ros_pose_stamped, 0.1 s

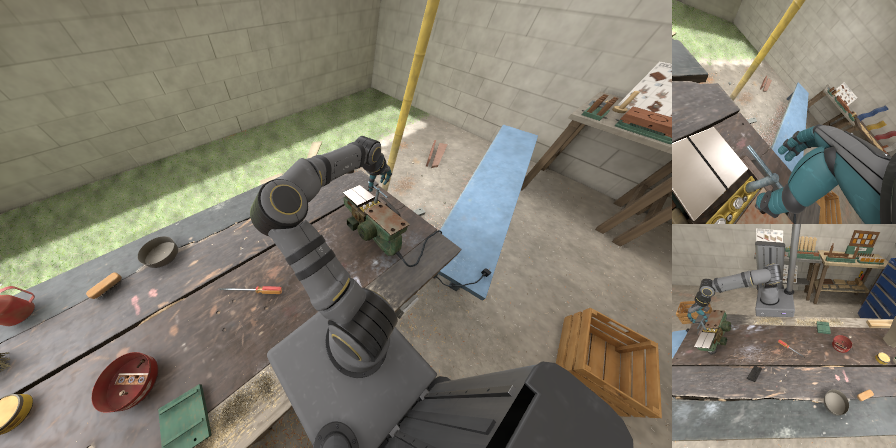R 381 -378 1022, 1 2 -100, 6 -100 -2, 53, tips 13 7 105, 20 72 106, 6 73 106. Base. Head -38 52. Camera 0 112 1558, 49 -39 -78, -62 -78 0
pose: {position: {x: 0.3810, y: -0.3779, z: 1.0220}, orientation: {x: -1.000, y: -0.028, z: -0.004, w: 0.012}}
gripper: {position: 0.0529}
thumb: {thumb_x: 0.0131, thumb_y: 0.0069, thumb_z: 0.1045}
index: {index_x: 0.0200, index_y: 0.0721, index_z: 0.1056}
middle: {middle_x: 0.0055, middle_y: 0.0726, middle_z: 0.1056}
base: {forward: 0.0000, left: 0.0000, turn_left: 0.000}
head: {pan: -0.669, tilt: 0.899}

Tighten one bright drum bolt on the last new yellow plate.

pose: {position: {x: 0.3778, y: -0.3752, z: 1.0265}, orientation: {x: -0.922, y: -0.387, z: 0.002, w: 0.001}}
gripper: {position: 0.0525}
thumb: {thumb_x: 0.0124, thumb_y: 0.0063, thumb_z: 0.1046}
index: {index_x: 0.0200, index_y: 0.0723, index_z: 0.1056}
middle: {middle_x: 0.0055, middle_y: 0.0725, middle_z: 0.1057}
base: {forward: 0.0003, left: 0.0000, turn_left: 0.000}
head: {pan: -0.667, tilt: 0.899}
